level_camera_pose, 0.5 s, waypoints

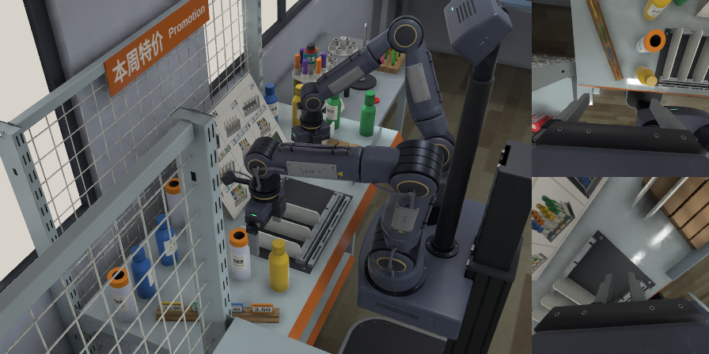R 115 1153 1491, 0 100 -1, 92 0 39, 26. L -20 987 994, 0 100 0, 43 0 90, 110. Base. Camera 1278, -1 64 77, 100 2 0
R529788623500600499592500539026 L495747499500600500543500590110 B500500500

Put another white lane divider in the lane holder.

R539788658500600500597500474026
